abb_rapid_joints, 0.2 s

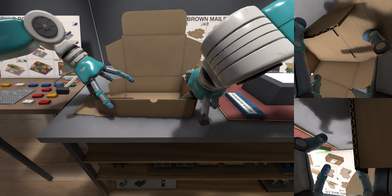R joints 79 39 -98 122 31 -95 82, 451 -161 61, 68 -22 -70, 69 51 51, 73, tips 0 -42 123, 48 0 124, 0 44 124, -43 0 123. L joints 45 41 -45 96 82 -69 -34, 466 110 46, 2 -59 -81, -14 80 -58, 111, tips 0 50 126, 78 0 121, 0 -74 123, -74 0 122. Torso joints 432. Base. Head 0 36. Camera 163 0 241, 81 0 -58, 0 -100 0
T_ROB_R: MoveAbsJ [78.8,38.6,-97.8,121.7,31.4,-95.1,82.0], vmax, fine, tool0;
T_ROB_R: g_MoveTo 73.3;
T_ROB_R: Set_thumb [0.0,-42.4,123.2];
T_ROB_R: Set_index [47.8,0.0,123.7];
T_ROB_R: Set_middle [0.0,44.2,123.8];
T_ROB_R: Set_ring [-42.6,0.0,122.9];
T_ROB_L: MoveAbsJ [45.2,41.0,-45.1,95.7,82.3,-69.1,-34.1], vmax, fine, tool0;
T_ROB_L: g_MoveTo 111.3;
T_ROB_L: Set_thumb [0.0,50.4,126.3];
T_ROB_L: Set_index [77.7,0.0,120.8];
T_ROB_L: Set_middle [0.0,-74.3,122.5];
T_ROB_L: Set_ring [-74.4,0.0,122.2];
Set_torso [431.9];
Set_base [0.0,0.0,0.0];
Set_head [0.1,35.5];

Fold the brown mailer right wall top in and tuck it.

T_ROB_R: MoveAbsJ [80.1,39.4,-97.4,122.3,32.9,-94.3,79.4], vmax, fine, tool0;
T_ROB_R: g_MoveTo 106.3;
T_ROB_R: Set_thumb [0.0,-46.4,123.2];
T_ROB_R: Set_index [36.2,0.0,122.2];
T_ROB_R: Set_middle [0.0,73.3,118.6];
T_ROB_R: Set_ring [-46.6,0.0,122.9];
T_ROB_L: MoveAbsJ [43.7,40.2,-45.4,93.9,82.4,-67.7,-36.0], vmax, fine, tool0;
T_ROB_L: g_MoveTo 126.1;
T_ROB_L: Set_thumb [0.0,73.8,121.9];
T_ROB_L: Set_index [73.0,0.0,122.1];
T_ROB_L: Set_middle [0.0,-74.2,122.6];
T_ROB_L: Set_ring [-73.1,0.0,122.8];
Set_base [0.2,0.0,0.0];
